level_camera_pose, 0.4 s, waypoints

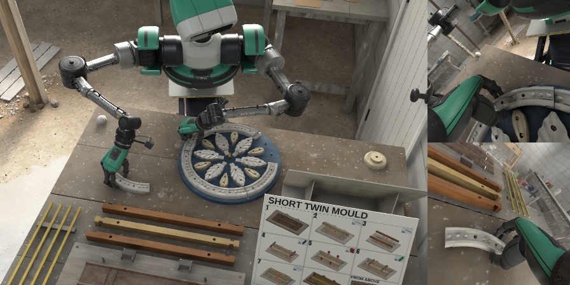R -319 1292 1010, 0 100 0, -59 0 -81, 35, tips 15 21 124, 24 71 125, 6 71 125, -9 40 66, -21 39 59. L -66 1268 1190, 0 100 2, 88 1 -48, 29, tips 15 -23 124, 24 -67 126, 7 -68 125, -10 -42 56, -22 -42 51. Base. Camera 1309, 1 73 68, 100 -1 0
R420823503500600500441500419035t500500500i500500500m500500500r500500500l500500500 L484817547500600502588501452029t500500500i500500500m500500500r500500500l500500500 B500500500

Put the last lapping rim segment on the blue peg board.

R420823503500600500441500419016t501519496i499490498m500490497r500500498l500500498 L484818548501600504588501452014t505466488i498519494m499515494r499499500l501501500
